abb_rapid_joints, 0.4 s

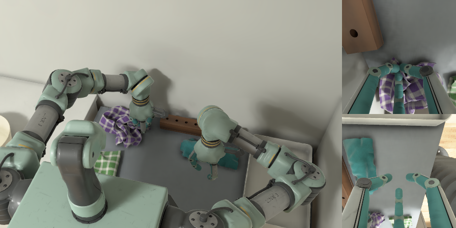R joints 65 42 -70 119 118 -125 -34, 420 -187 99, 0 0 -100, -87 49 0, 36, tips 0 -26 146, 23 13 147, -22 13 147. L joints 86 9 -118 58 -98 75 -133, 598 82 12, 0 0 -100, -94 -35 0, 0, tips 0 10 144, 5 -4 143, -5 -4 142. Torso joints 385. Camera -302 -239 1205, 63 15 -76, 24 -97 0
T_ROB_R: MoveAbsJ [64.7,42.0,-70.5,119.3,118.5,-125.3,-33.9], vmax, fine, tool0;
T_ROB_R: g_MoveTo 36.0;
T_ROB_R: Set_thumb [0.0,-26.0,146.4];
T_ROB_R: Set_index [22.8,13.2,147.0];
T_ROB_R: Set_middle [-22.4,12.8,146.8];
T_ROB_L: MoveAbsJ [86.0,9.0,-118.5,58.5,-98.2,74.5,-132.9], vmax, fine, tool0;
T_ROB_L: g_MoveTo 0.0;
T_ROB_L: Set_thumb [0.0,9.7,143.6];
T_ROB_L: Set_index [5.1,-4.1,142.8];
T_ROB_L: Set_middle [-5.1,-3.7,142.3];
Set_torso [385.3];

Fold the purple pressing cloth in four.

T_ROB_R: g_MoveTo 35.9;
T_ROB_R: Set_thumb [0.0,-26.1,146.4];
T_ROB_R: Set_index [22.9,13.2,146.9];
T_ROB_R: Set_middle [-22.0,13.1,146.7];
T_ROB_L: MoveAbsJ [86.4,9.4,-118.5,59.0,-98.2,74.7,-132.6], vmax, fine, tool0;
T_ROB_L: g_MoveTo 18.2;
T_ROB_L: Set_thumb [0.0,-10.0,131.8];
T_ROB_L: Set_index [-18.9,11.0,122.8];
T_ROB_L: Set_middle [16.9,10.2,123.3];
